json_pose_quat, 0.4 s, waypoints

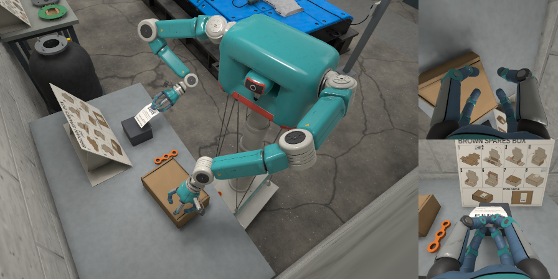R 358 -371 1008, 91 -23 -33, -40 -63 -67, 0, tips 0 -7 122, 8 0 123, 0 6 123, -7 0 123. L 626 62 1017, 41 -18 -89, 87 38 32, 46, tips 0 30 123, 30 0 123, 0 -30 123, -30 0 123. Base. Camera 874 370 1953, -47 -37 -80, -66 75 5
{"right": {"position": [0.358, -0.371, 1.008], "rotation": [0.155, -0.709, 0.404, -0.556], "gripper": 0.000, "thumb": [0.000, -0.007, 0.122], "index": [0.008, 0.000, 0.123], "middle": [0.000, 0.006, 0.123], "ring": [-0.007, 0.000, 0.123]}, "left": {"position": [0.626, 0.062, 1.017], "rotation": [0.227, 0.555, 0.799, 0.043], "gripper": 0.046, "thumb": [0.000, 0.030, 0.123], "index": [0.030, 0.000, 0.123], "middle": [0.000, -0.030, 0.123], "ring": [-0.030, 0.000, 0.123]}, "base": [0.000, 0.000, 0.000]}

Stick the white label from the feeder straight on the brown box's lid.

{"right": {"position": [0.403, -0.291, 1.022], "rotation": [0.156, -0.727, 0.397, -0.539], "thumb": [0.000, -0.003, 0.120], "index": [-0.004, 0.002, 0.117], "middle": [-0.001, -0.009, 0.115], "ring": [0.004, 0.000, 0.116]}, "left": {"position": [0.626, 0.062, 1.016], "middle": [0.000, -0.029, 0.123]}}
